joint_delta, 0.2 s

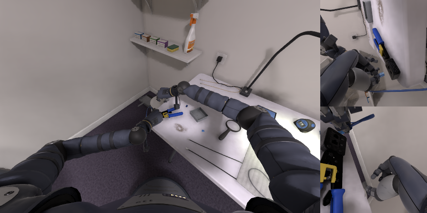R joints 67 21 -81 73 81 -39 -44, 641 11 781, 36 4 -93, 12 99 9, 10, tips 15 29 124, 15 65 126, 6 44 74, -10 40 66, -22 40 59. L joints 37 36 -75 123 -17 -62 2, 506 60 804, 82 29 -50, -35 93 -4, 0, tips 15 -39 123, 16 -54 125, 6 -45 62, -10 -43 56, -22 -42 51. Torso joints 616. Base. Head 2 50. Camera 127 3 1323, 65 3 -76, 4 -100 0

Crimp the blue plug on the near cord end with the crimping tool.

R495498501497505503482499t500500500i500500500m500499499r500500500l501500499 L490501493487474518502500t503484494i503519491m500500500r500500500l501500500 B500500500
